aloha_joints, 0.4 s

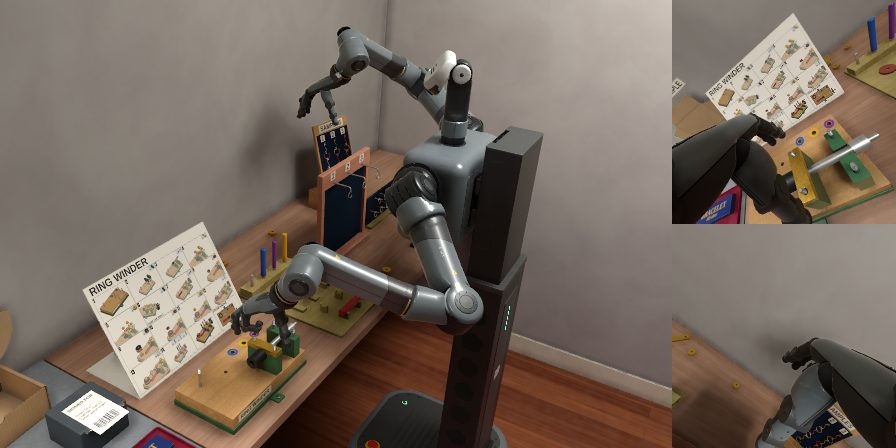R joints 90 61 -45 105 -104 101 -121, 501 -67 432, 0 0 -100, 100 0 0, 96, tips 17 -13 122, 29 106 123, 6 107 125, -18 107 121. L joints -48 29 55 133 70 -74 -15, 238 564 142, 1 1 -100, -99 -13 -1, 96, tips 17 12 122, 29 -106 123, 6 -107 124, -13 -40 67. Torso joints 655. Base. Camera -501 1527 1069, 44 -76 -47, -85 -52 4
[-0.838, 0.509, 0.963, 2.327, 1.228, -1.285, -0.259, 1.00, 0.017, 0.012, 0.122, 0.029, -0.106, 0.123, 0.006, -0.107, 0.124, -0.013, -0.040, 0.067, 1.567, 1.067, -0.784, 1.826, -1.809, 1.759, -2.117, 1.00, 0.017, -0.013, 0.122, 0.029, 0.106, 0.123, 0.006, 0.107, 0.125, -0.018, 0.107, 0.121, 0.655, 0.000, 0.000, 0.000]

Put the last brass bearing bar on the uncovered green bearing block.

[-0.824, 0.552, 0.990, 2.360, 1.217, -1.319, -0.155, 0.84, 0.017, -0.004, 0.124, 0.028, -0.094, 0.124, 0.006, -0.098, 0.124, -0.013, -0.040, 0.067, 1.567, 1.067, -0.785, 1.825, -1.809, 1.758, -2.118, 1.00, 0.017, -0.013, 0.122, 0.029, 0.106, 0.124, 0.006, 0.107, 0.125, -0.018, 0.107, 0.121, 0.656, 0.000, 0.000, 0.000]
